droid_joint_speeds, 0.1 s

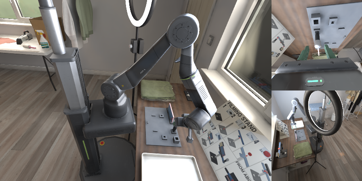R joints 33 48 94 39 58 -137, 432 -158 130, 13 55 -82, -98 22 -1, 54. Torso joints 505. Base. Camera 32 -608 743, 19 79 -59, 98 -19 6

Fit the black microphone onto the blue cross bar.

[-0.12, 0.08, 0.12, 0.14, -0.20, -0.08, 0.51, 0.000, 0.000, 0.000, 0.00]
